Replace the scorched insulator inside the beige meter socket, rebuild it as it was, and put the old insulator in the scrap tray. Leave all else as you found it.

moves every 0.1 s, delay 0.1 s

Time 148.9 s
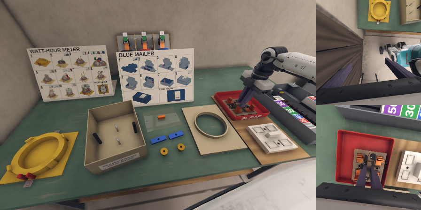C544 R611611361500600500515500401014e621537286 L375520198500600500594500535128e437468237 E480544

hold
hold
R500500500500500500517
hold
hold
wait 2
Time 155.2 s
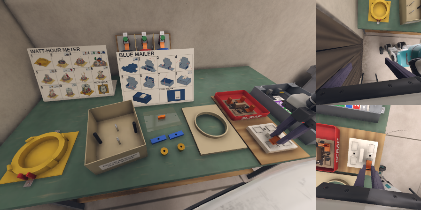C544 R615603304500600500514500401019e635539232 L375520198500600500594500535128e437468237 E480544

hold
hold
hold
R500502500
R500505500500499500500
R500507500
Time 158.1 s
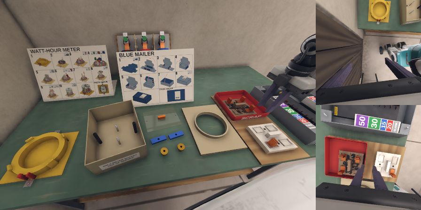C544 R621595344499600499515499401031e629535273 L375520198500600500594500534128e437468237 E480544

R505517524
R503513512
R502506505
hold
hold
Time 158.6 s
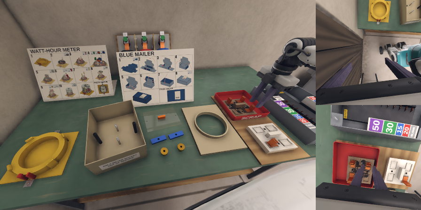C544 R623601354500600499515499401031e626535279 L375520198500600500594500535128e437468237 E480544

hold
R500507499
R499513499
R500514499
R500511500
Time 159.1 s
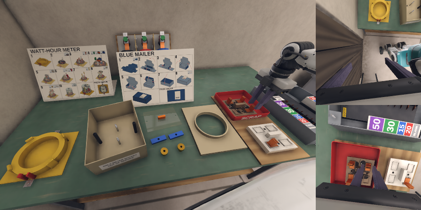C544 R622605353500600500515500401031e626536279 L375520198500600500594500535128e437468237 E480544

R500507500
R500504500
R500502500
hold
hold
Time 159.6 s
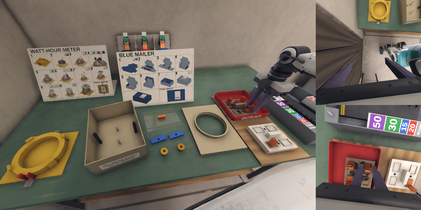C544 R622607353500600500515500401031e626536279 L375520198500600500594500535128e437468237 E480544

R500500500501500500469
hold
hold
hold
hold
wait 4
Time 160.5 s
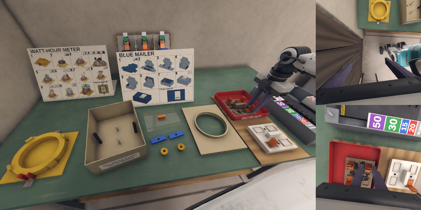C544 R622607353500600501515501401021e626536278 L375520198500600500594500535128e437468237 E480544

hold
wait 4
R500499500
R500493500
R501486497
R504481484
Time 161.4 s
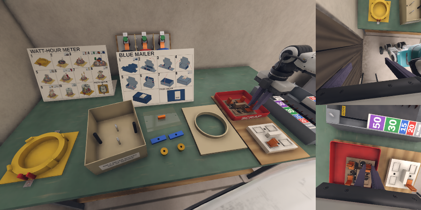C544 R623604353500600501515501401019e627536277 L375520198500600500594500535128e437468237 E480544

R508479471
R511482460
R512488455e514503459 Le500500500
R512493453
R512497453
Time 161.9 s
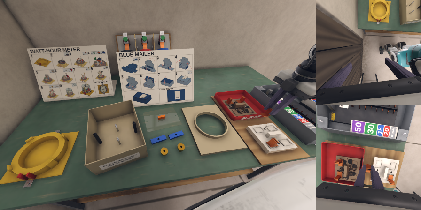C544 R628596332500600502515501401019e634536256 L375520198500600500594500535128e437468237 E480544

R513500452
R513503453
R511510459e499506461
R508516468
R505516483499500500500
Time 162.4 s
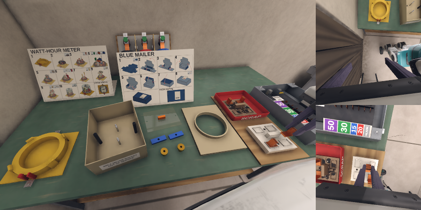C544 R634601309500600501515501401019e635539233 L375521198500600500594500535128e437468237 E480544

R502513494
R500507499
hold
hold
R500502500
R500505500
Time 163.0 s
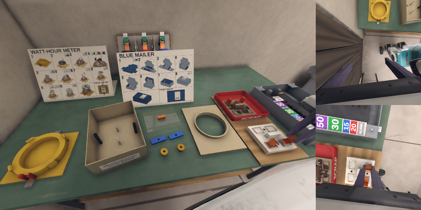C544 R635605307500600500515500401019e635539232 L375521198500600500594500534128e437468237 E480544

R500507500
R500507500
hold
hold
hold
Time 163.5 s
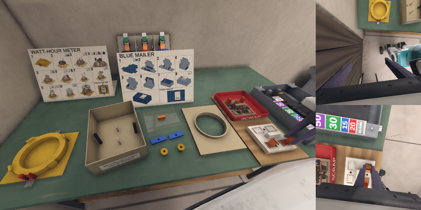C544 R635607307500600500515500401019e635539232 L375521198500600500594500535128e437468237 E480544

R500500500
hold
hold
hold
R500500500500500500512
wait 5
R500497500
R500488501
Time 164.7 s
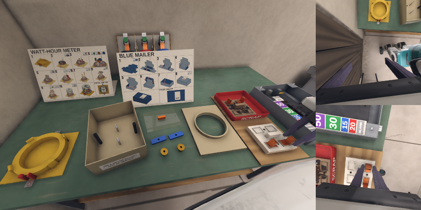C544 R635607307500600500515500401031e635539232 L375521198500600500594500535128e437468237 E480544

R497481506
R490480518
R483482530
R477486539
R474490544e497498547
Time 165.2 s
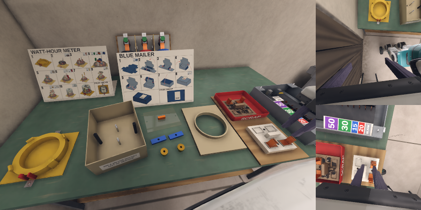C544 R630597317500600500515500401031e635536245 L375521198500600500594500535128e437468237 E480544

R473494546e494499550
R473496547
R473498547
R473500547
R474502547
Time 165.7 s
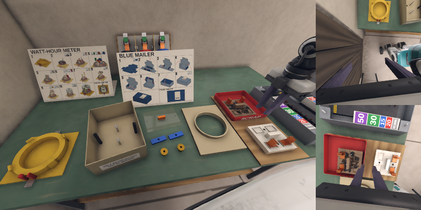C544 R615595342500600500515499401031e629535272 L375521198500600500594500534128e437468237 E480544

R474504546
R474507545
R477511540501500500500e474498536 Le499500500
R484514528
R492512516
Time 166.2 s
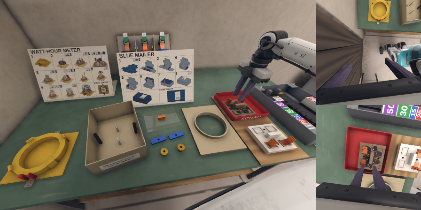C544 R601599366500600499515499401031e616534293 L375521198500600500594500534128e437468237 E480544

R498507506
R500502502
R500500500
hold
R500502500
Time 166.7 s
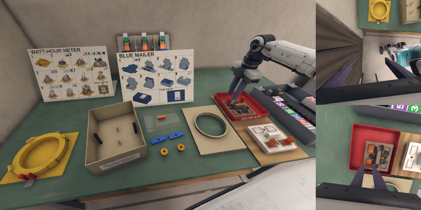C544 R600602368500600500515500401031e614535295 L375521198500600500594500535128e437468237 E480544

R500509500
R500513500
R500513500
R500510500
R500506500
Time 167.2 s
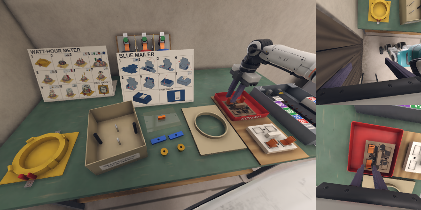C544 R600607368500600500515500401031e614536295 L375521198500600500594500535128e437468237 E480544

R500503500
hold
hold
R500500500500500500469
hold
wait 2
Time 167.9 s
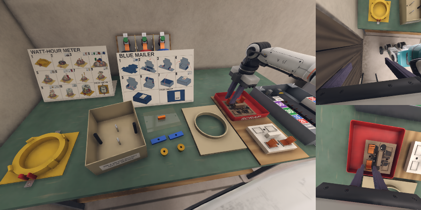C544 R600608368500600500515500401031e614537295 L375521198500600500594500535128e437468237 E480544

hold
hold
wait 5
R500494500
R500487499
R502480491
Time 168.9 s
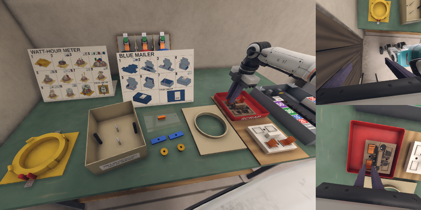C544 R600606368500600500515500401019e615536294 L375521198500600500594500535128e437468237 E480544

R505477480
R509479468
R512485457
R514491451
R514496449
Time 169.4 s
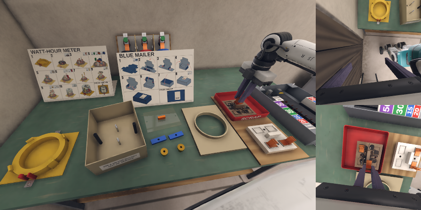C544 R604596352500600501515501401020e627535277 L375521198500600500594500535128e437468237 E480544

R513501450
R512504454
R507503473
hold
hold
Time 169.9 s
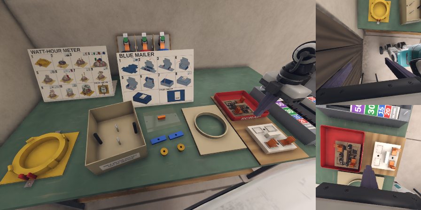C544 R609596332500600501515501401000e633535261 L375521198500600500594500535128e437468238 E480544

R498495505500500499531
R496491511501501498500
R491495521501502496500
R487502531501503494500
R487510534501503493500
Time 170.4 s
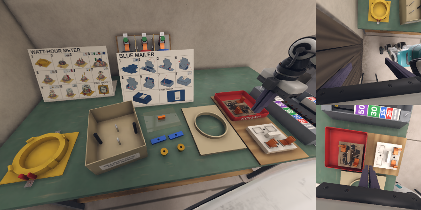C544 R607594339505600502513501401026e630535270 L375521198500600500594500534128e437468238 E480544

R488515531501503493500
R492516521
R496514511501501498500
R499508504
hold
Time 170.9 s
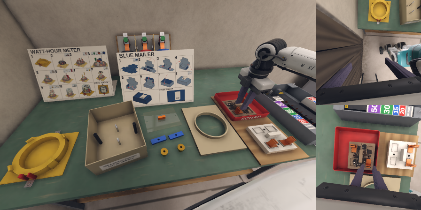C544 R602602351513599502509501400031e625536281 L375521198500600500594500534128e437468237 E480544

R500500499500500500500
hold
hold
R501505500
R502510500
R502511500
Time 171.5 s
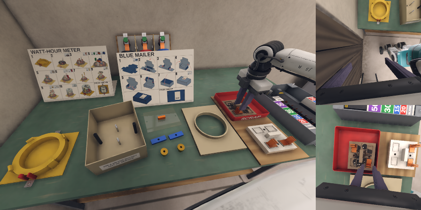C544 R602603350513599502509501400031e625536281 L375521198500600500594500535128e437468237 E480544

R502510500
R502509500
R501506500
R500503500
R500501500
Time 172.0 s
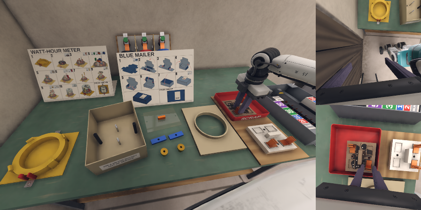C544 R603608350513599502509501400031e625537280 L375521198500600500594500535128e437468237 E480544

hold
hold
R500500500500500500469
hold
hold
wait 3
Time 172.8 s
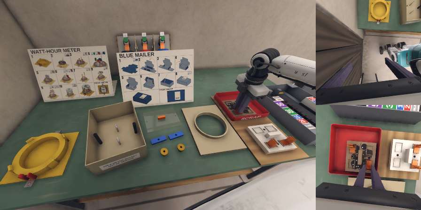C544 R603608350513599502509501400019e625537280 L375521198500600500594500535128e437468237 E480544

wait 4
R501496499
R501489498
R503484489500499501500
R508482474499498503500
R512485461499498506500
R514490455499498507500
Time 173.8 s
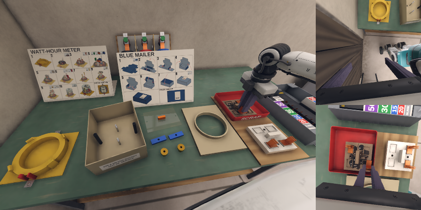C544 R606601342510599502511501401019e630535269 L375521198500600500594500535128e437468237 E480544

R514497455498498506500e515499454
R512504459497497506500e511502459
R508509471
R504512486499499502500
R501510496
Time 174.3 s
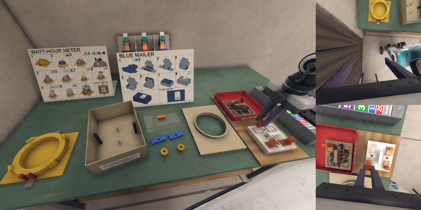C544 R612602323500600500515500401019e635535251 L375521198500600500594500535128e437468238 E480544

R501505499
hold
hold
hold
R499503500
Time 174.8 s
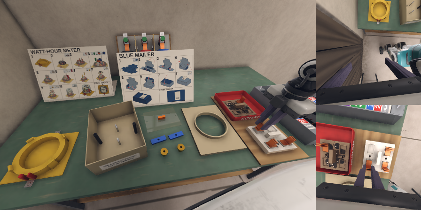C544 R612604322500600500515500401019e635535250 L375521198500600500594500535128e437468237 E480544

R499506500
R500507500
R500506500
R500504500
hold
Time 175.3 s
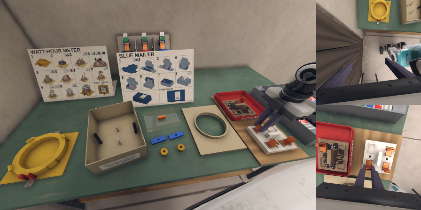C544 R612607322500600500515500401019e635535251 L375521198500600500594500535128e437468238 E480544

hold
R500501500500500500512
hold
hold
hold
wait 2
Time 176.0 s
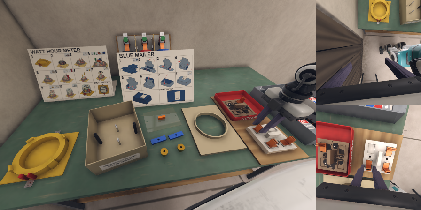C544 R612607322500600500515500401031e635535251 L375521198500600500594500535128e437468237 E480544

R500494500
R500484500
R500478504
R502476512
R504479524
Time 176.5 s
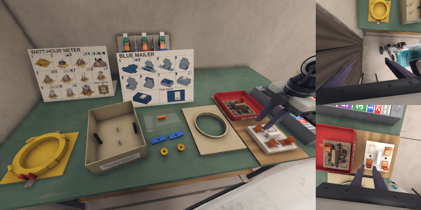C544 R612599324500600500515500401031e635534253 L375521198500600500594500535128e437468238 E480544

R506484538
R507490547
R508495549
R508499550
R508503550
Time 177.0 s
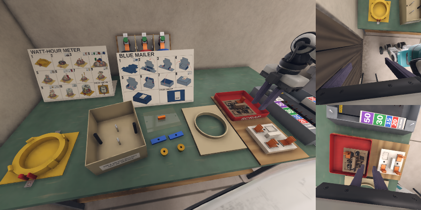C544 R616594348499600499515499401031e628535275 L375521198500600500594500534128e437468237 E480544

R508507549
R508511548e471500543
R507515539e473500536
R505517525
R504513513
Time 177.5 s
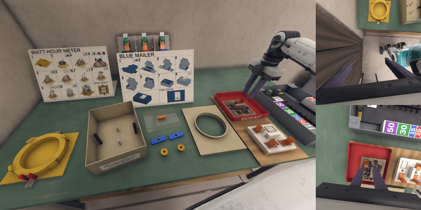C544 R619600370499600499515499401031e613536296 L375521198500600500594500534128e437468237 E480544

R503506505
hold
hold
R500507500
R500514500
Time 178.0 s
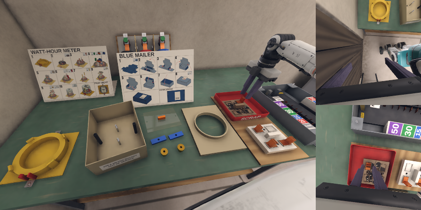C544 R620603371500600500515500401031e612537297 L375521198500600500594500535128e437468238 E480544

R500514500
R500510500
R500507500
R500505500
hold
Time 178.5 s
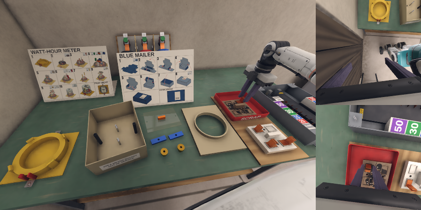C544 R620608371500600500515500401031e612539297 L375521198500600500594500535128e437468238 E480544

hold
hold
R500500500500500500469
hold
hold
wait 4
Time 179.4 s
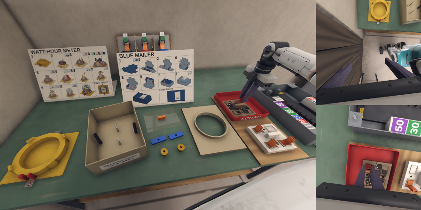C544 R620608371500600500515500401019e612539297 L375521198500600500594500535128e437468238 E480544

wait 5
R500496500
R500489500
R501480495
R504472484
R509473471
R512480459
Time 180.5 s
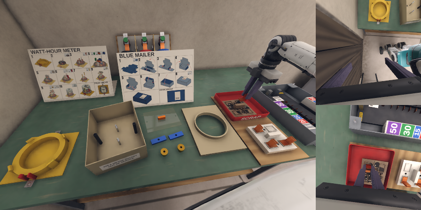C544 R621599367501600500515500401019e619536289 L375521198500600500594500535128e437468237 E480544

R513489452
R513496449
R513501449
R513505450e518500452
R512512454e514501455
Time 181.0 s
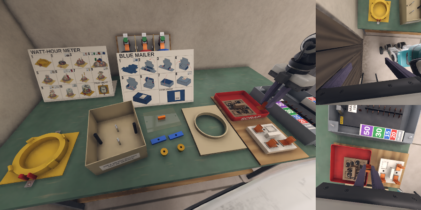C544 R628595340501600501515501401019e633535262 L375521198500600500594500534128e437468237 E480544

R511518460e509501461
R507519472
R503517486
R501512496
hold
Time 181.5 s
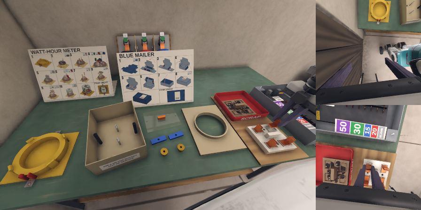C544 R632604325500600500515500401019e635535250 L375521198500600500594500535128e437468238 E480544

hold
hold
hold
R500503501
R500506500
R500507500
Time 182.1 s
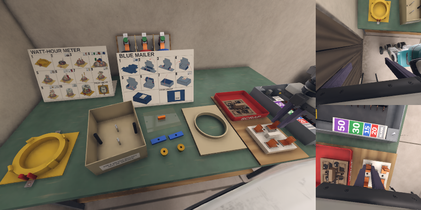C544 R632605325500600500515500401019e635535250 L375521198500600500594500535128e437468238 E480544

R500506500
R500504500
hold
hold
R500500500
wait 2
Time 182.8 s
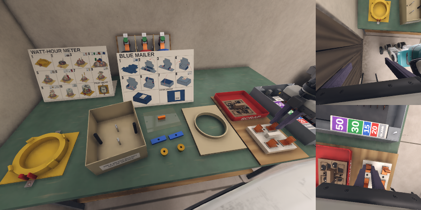C544 R632607325500600500515500401019e635535250 L375521198500600500594500535128e437468238 E480544

hold
R500500501500500500512
hold
hold
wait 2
R500494499
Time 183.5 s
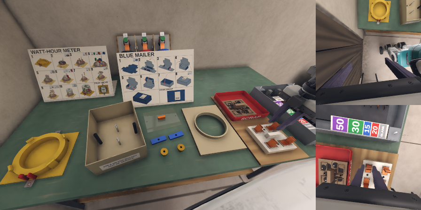C544 R632607325500600500515500401031e635534250 L375521198500600500594500534128e437468237 E480544

R500485499
R497479496
R492478491
R485489483
R480502477
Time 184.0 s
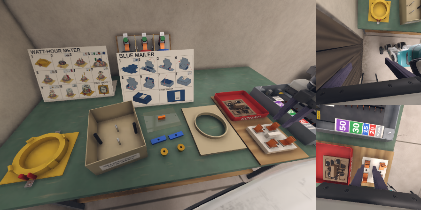C544 R629599321500600500515500401031e635534246 L375521198500600500594500535128e437468237 E480544

R483510479
R489513487e501504489
R495510494e500504495
hold
hold
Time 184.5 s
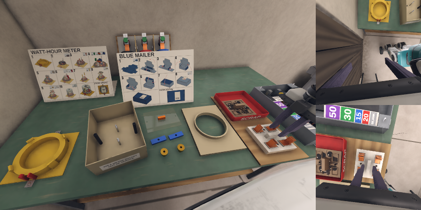C544 R624603315500600500515500401031e636535240 L375521198500600500594500534128e437468238 E480544

hold
R500507501
R500515501
R500516500
R500513500
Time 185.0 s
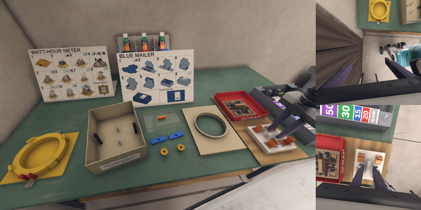C544 R624608315500600500515500401031e636534241 L375521198500600500594500534128e437468238 E480544

R500508500
R500505500
hold
hold
hold
